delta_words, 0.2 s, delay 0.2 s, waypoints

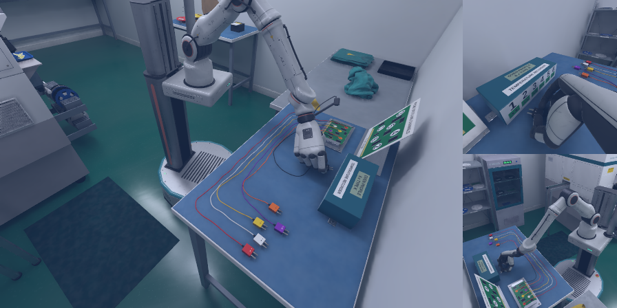R 388 604 556, 51 84 -16, -32 1 -95, 7, tips 25 45 155, 25 85 157, 9 62 93, -14 58 83, -30 58 75. Base. Camera 615, 2 70 71, 100 -3 0

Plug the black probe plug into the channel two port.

R left 5 up 16 cw 15 close 7t501509497i501492496m500502496r500502497l500502497 B501500500
